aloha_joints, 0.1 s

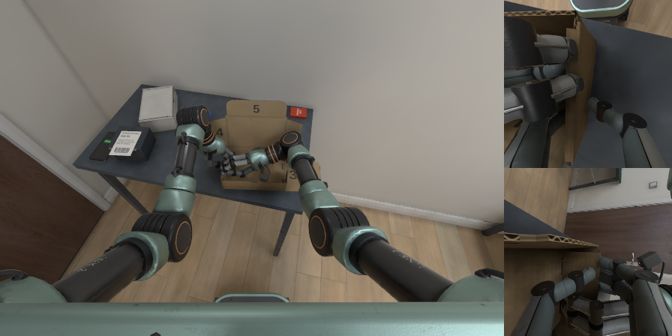R joints 35 -11 45 60 -91 -102, 530 82 834, -20 91 -36, -10 34 93, 3, tips 0 2 136, 12 22 145, -12 21 145. L joints 33 -10 69 7 -100 -84, 581 99 803, 1 -26 -97, 0 97 -26, 5, tips 0 7 143, 12 -15 145, -12 -16 145. Torso joints 694. Base. Head 0 55. Camera 122 0 1445, 57 0 -82, 0 -100 0
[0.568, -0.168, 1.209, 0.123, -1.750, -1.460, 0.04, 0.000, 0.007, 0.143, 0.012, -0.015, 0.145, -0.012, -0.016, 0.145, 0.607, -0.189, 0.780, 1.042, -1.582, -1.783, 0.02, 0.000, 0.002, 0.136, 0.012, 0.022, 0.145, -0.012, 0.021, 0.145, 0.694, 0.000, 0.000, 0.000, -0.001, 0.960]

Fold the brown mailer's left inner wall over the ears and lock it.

[0.570, -0.165, 1.199, 0.128, -1.746, -1.459, 0.00, 0.000, -0.002, 0.139, 0.012, -0.007, 0.143, -0.012, -0.006, 0.142, 0.615, -0.187, 0.745, 1.021, -1.561, -1.792, 0.00, 0.000, 0.001, 0.137, 0.012, 0.008, 0.141, -0.012, 0.006, 0.141, 0.693, 0.000, 0.000, 0.000, 0.000, 0.960]
